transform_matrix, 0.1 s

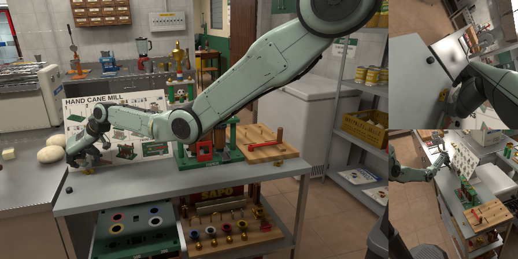R 828 253 25, 36 -20 -91, 48 88 0, 32, tips 19 21 148, 20 92 150, 8 53 89, -13 48 80. Camera -122 492 515, 71 -59 -39, -66 -75 -5
matrix: -0.803 0.478 0.357 0.828 0.436 0.878 -0.197 0.253 -0.408 -0.003 -0.913 0.025; gripper: 0.032; thumb: 0.019 0.021 0.148; index: 0.020 0.092 0.150; middle: 0.008 0.053 0.089; ring: -0.013 0.048 0.080

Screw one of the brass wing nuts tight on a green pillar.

matrix: -0.802 0.478 0.357 0.828 0.438 0.878 -0.193 0.253 -0.406 0.001 -0.914 0.008; gripper: 0.033; ring: -0.013 0.048 0.079
